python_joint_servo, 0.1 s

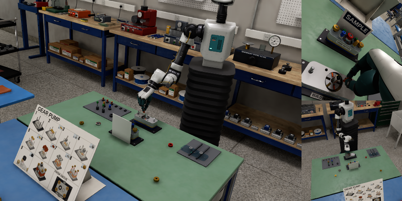R joints 6 13 103 -8 -74 32, 475 -353 107, 6 -3 -100, 87 -50 7, 0, tips 15 40 124, 17 54 125, 7 45 63, -10 43 56, -22 42 51. Torso joints 451. Base. Camera 2000 7 905, -89 -19 -43, -25 96 9
arm.servo_j([0.104, 0.230, 1.795, -0.141, -1.284, 0.567])
arm.gripper.move(0.000)
arm.move_thumb(0.015, 0.040, 0.124)
arm.move_index(0.017, 0.054, 0.125)
arm.move_middle(0.007, 0.045, 0.063)
arm.move_ring(-0.010, 0.043, 0.056)
arm.move_little(-0.022, 0.042, 0.051)
torso.move(0.451)
base.move(0.000, 0.000, 0.000)

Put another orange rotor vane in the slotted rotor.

arm.servo_j([0.090, 0.217, 1.747, -0.141, -1.215, 0.552])
arm.move_thumb(0.016, 0.047, 0.122)
arm.move_index(0.018, 0.046, 0.123)
arm.move_little(-0.021, 0.042, 0.051)
